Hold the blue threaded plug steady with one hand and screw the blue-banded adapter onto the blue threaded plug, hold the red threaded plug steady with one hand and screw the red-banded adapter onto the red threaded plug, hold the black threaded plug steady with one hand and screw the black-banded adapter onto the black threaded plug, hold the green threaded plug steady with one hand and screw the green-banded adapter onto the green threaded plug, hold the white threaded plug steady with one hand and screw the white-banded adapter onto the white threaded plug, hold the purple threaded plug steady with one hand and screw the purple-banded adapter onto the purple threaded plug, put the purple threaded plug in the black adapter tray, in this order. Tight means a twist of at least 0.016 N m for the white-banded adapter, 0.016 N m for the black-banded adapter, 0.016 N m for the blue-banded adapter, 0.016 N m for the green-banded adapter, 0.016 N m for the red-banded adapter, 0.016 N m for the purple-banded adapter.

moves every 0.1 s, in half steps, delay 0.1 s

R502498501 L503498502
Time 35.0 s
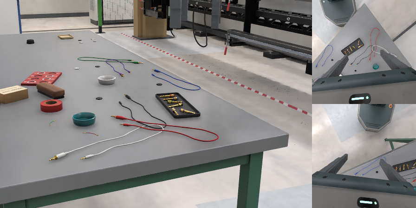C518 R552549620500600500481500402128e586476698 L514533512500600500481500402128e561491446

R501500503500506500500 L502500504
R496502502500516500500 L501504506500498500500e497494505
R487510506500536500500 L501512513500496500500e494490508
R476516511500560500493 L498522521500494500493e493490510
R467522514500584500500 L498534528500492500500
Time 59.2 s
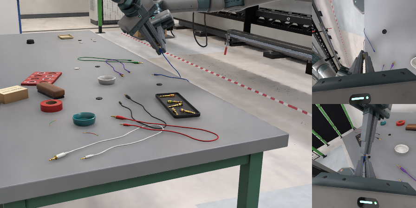C518 R505571614511551415411543514008e581530690 L502566613544574551435565461008e537498523

L504498498561600567500
L504498498563604571500
L504498498564606574500
L504496498564606574500e502520508
L504498498565606572500
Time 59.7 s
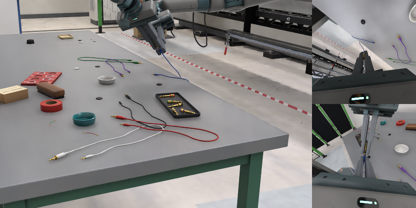C518 R505571614511551415411543514008e581530690 L502566613544574551413521545008e537504522

L502498497565604572500
L504500498565604572500
L502498497565604572500
L501496498565606572500
L503496499565606572500
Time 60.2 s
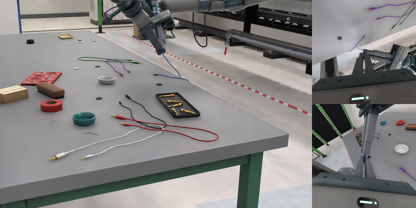C518 R505571614511551415411543514008e581529689 L502566612545574551475456586008e537508522

L503498499565606572500
L503498499567604573500
L504498498567604573500
L504496498567604573500
L502496497565606572500
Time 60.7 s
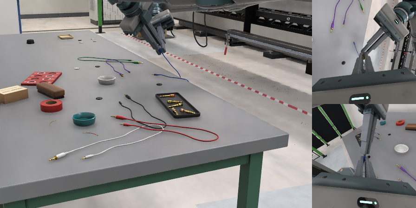C518 R505571615511551415411543514008e581529689 L502566612545574551555433550008e537511522

L503496499565606572500
L503498499565606572500
L503498499565604572500
L503496499565606572500
L504496498565606572500
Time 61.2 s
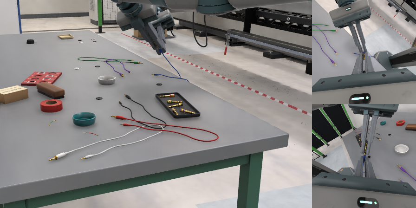C518 R505571615512551415411543514008e581529689 L502566612544574550587478457008e538515523

L504496498565606572500
L504496498565606572500
L504496498565606572500
L503496499565606572500
L503498499565606572500
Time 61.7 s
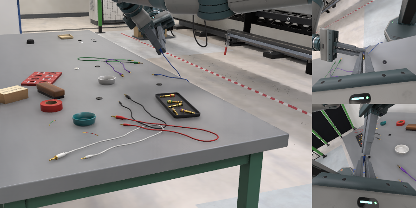C518 R505571614512551415411543514008e581529689 L502566612544574551535538414008e538517523

L504496498554588560500
L504496498533554537500
hold
hold
hold
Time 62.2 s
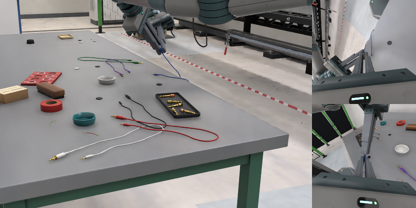C518 R505571614512551415411543514008e581529689 L502566612544574551470566431008e538519523

hold
L504496498479466477506
L504496498459432454500
L504498498443404434500
L504498498439396429500e496484507
